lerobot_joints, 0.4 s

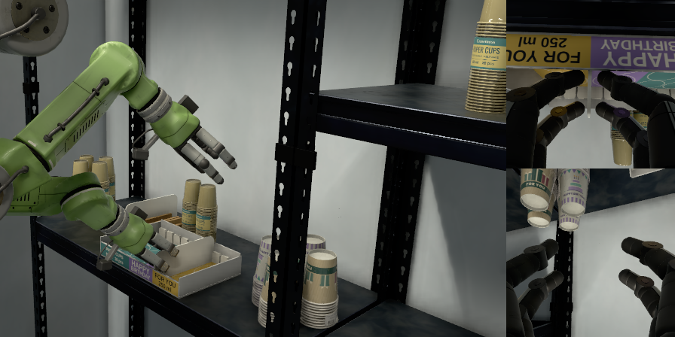R joints -4 -63 75 115 130 101 80, 433 -257 953, 66 -28 -69, 39 92 0, 60, tips 18 -38 147, 18 38 147, -18 38 147, -18 -38 147. L joints -60 -15 30 81 116 82 127, 436 -116 722, 74 -6 -67, 8 100 -1, 12, tips 18 14 146, 18 -14 146, -18 -14 146, -18 13 146. Torso joints 624. Base. Camera -327 -954 1215, 76 60 -25, 63 -77 5
{"right_j1.pos": -3.8, "right_j2.pos": -63.4, "right_j3.pos": 74.8, "right_j4.pos": 114.6, "right_j5.pos": 129.6, "right_j6.pos": 100.8, "right_j7.pos": 80.4, "right_grip.pos": 48, "right_thumb_x.pos": 18.4, "right_thumb_y.pos": -38.1, "right_thumb_z.pos": 146.7, "right_index_x.pos": 18.4, "right_index_y.pos": 37.9, "right_index_z.pos": 146.8, "right_middle_x.pos": -18.4, "right_middle_y.pos": 37.9, "right_middle_z.pos": 146.8, "right_ring_x.pos": -18.4, "right_ring_y.pos": -37.9, "right_ring_z.pos": 146.8, "left_j1.pos": -60.1, "left_j2.pos": -14.7, "left_j3.pos": 29.5, "left_j4.pos": 81.4, "left_j5.pos": 116.0, "left_j6.pos": 82.4, "left_j7.pos": 127.5, "left_grip.pos": 9, "left_thumb_x.pos": 18.4, "left_thumb_y.pos": 13.8, "left_thumb_z.pos": 146.3, "left_index_x.pos": 18.4, "left_index_y.pos": -13.8, "left_index_z.pos": 146.1, "left_middle_x.pos": -18.4, "left_middle_y.pos": -13.6, "left_middle_z.pos": 146.2, "left_ring_x.pos": -18.4, "left_ring_y.pos": 13.5, "left_ring_z.pos": 146.1, "t1.pos": 624.2, "forward.pos": 0.0, "left.pos": 0.0, "turn_left.pos": 0.0}

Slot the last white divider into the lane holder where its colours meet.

{"right_j1.pos": -3.9, "right_j2.pos": -63.4, "right_j3.pos": 74.9, "right_j4.pos": 114.6, "right_j5.pos": 129.6, "right_j6.pos": 100.8, "right_j7.pos": 80.4, "right_grip.pos": 48, "right_thumb_x.pos": 18.4, "right_thumb_y.pos": -37.9, "right_thumb_z.pos": 146.7, "right_index_x.pos": 18.4, "right_index_y.pos": 38.2, "right_index_z.pos": 146.8, "right_middle_x.pos": -18.4, "right_middle_y.pos": 38.2, "right_middle_z.pos": 146.8, "right_ring_x.pos": -18.4, "right_ring_y.pos": -38.2, "right_ring_z.pos": 146.8, "left_j1.pos": -58.3, "left_j2.pos": -17.5, "left_j3.pos": 34.9, "left_j4.pos": 86.7, "left_j5.pos": 116.1, "left_j6.pos": 88.8, "left_j7.pos": 118.4, "left_grip.pos": 14, "left_thumb_x.pos": 18.4, "left_thumb_y.pos": 16.8, "left_thumb_z.pos": 146.3, "left_index_x.pos": 18.4, "left_index_y.pos": -16.9, "left_index_z.pos": 146.1, "left_middle_x.pos": -18.4, "left_middle_y.pos": -16.6, "left_middle_z.pos": 146.2, "left_ring_x.pos": -18.4, "left_ring_y.pos": 16.5, "left_ring_z.pos": 146.1, "t1.pos": 624.2, "forward.pos": 0.1, "left.pos": 0.1, "turn_left.pos": 0.0}
